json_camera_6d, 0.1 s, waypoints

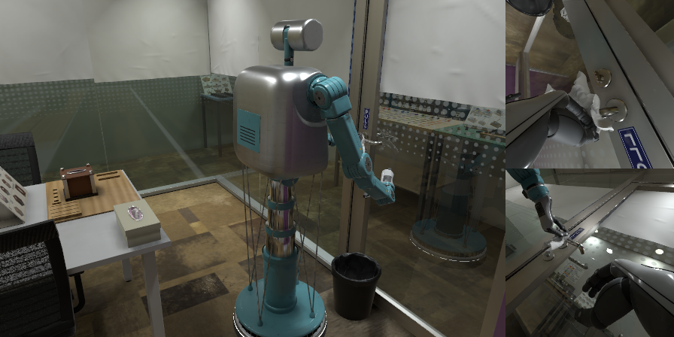R 651 58 1756, 38 20 90, 20 -97 13, 30, tips 15 24 124, 24 69 126, 7 70 125. L 566 -177 1936, 81 -58 10, -58 -82 -3, 0, tips 13 -43 125, 20 -51 125, 4 -51 126. Base. Camera 1517, -2 -94 -34
{"right": {"position": [0.651, 0.058, 1.756], "rotation": [-0.903, -0.134, 0.409, 0.203, -0.970, 0.131], "gripper": 0.030, "thumb": [0.015, 0.024, 0.124], "index": [0.024, 0.069, 0.126], "middle": [0.007, 0.070, 0.125]}, "left": {"position": [0.566, -0.177, 1.936], "rotation": [-0.099, 0.035, 0.994, -0.578, -0.816, -0.029], "gripper": 0.000, "thumb": [0.013, -0.043, 0.125], "index": [0.020, -0.051, 0.125], "middle": [0.004, -0.051, 0.126]}, "base": [0.000, 0.000, 0.000]}

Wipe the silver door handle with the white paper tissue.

{"right": {"position": [0.651, 0.058, 1.756], "rotation": [-0.903, -0.135, 0.408, 0.208, -0.968, 0.139], "gripper": 0.030, "thumb": [0.015, 0.024, 0.124], "index": [0.024, 0.069, 0.126], "middle": [0.007, 0.070, 0.125]}, "left": {"position": [0.578, -0.169, 1.917], "rotation": [-0.101, 0.036, 0.994, -0.574, -0.818, -0.028], "gripper": 0.000, "thumb": [0.016, -0.057, 0.119], "index": [0.020, -0.042, 0.122], "middle": [0.004, -0.046, 0.123]}, "base": [0.000, 0.000, -0.001]}
